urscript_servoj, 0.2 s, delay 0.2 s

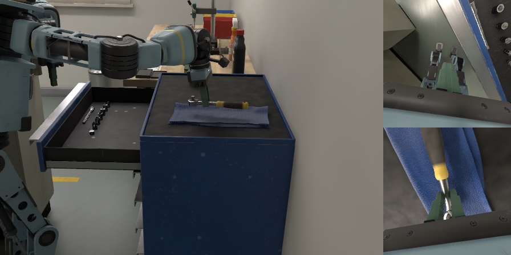R joints 83 70 -72 81 75 -86 67, 484 -555 175, 11 -13 -98, -83 -56 -2, 15. L joints 102 22 -105 133 -99 78 -68, 251 57 144, 1 -1 -100, 1 -100 1, 0. Torso joints 507. Camera -463 -1467 654, 64 66 -40, 72 -69 1
servoj([1.4498, 1.2145, -1.2620, 1.4164, 1.3109, -1.4963, 1.1625]) # right
rq_move(221) # right
servoj([1.7877, 0.3802, -1.8265, 2.3230, -1.7199, 1.3652, -1.1801]) # left
rq_move(255) # left
set_torso([0.507])

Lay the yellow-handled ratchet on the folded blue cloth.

servoj([1.4018, 1.1902, -1.2689, 1.3510, 1.3035, -1.4306, 1.1165]) # right
rq_move(163) # right
servoj([1.7352, 0.3890, -1.8783, 2.3291, -1.8589, 1.3283, -1.1533]) # left
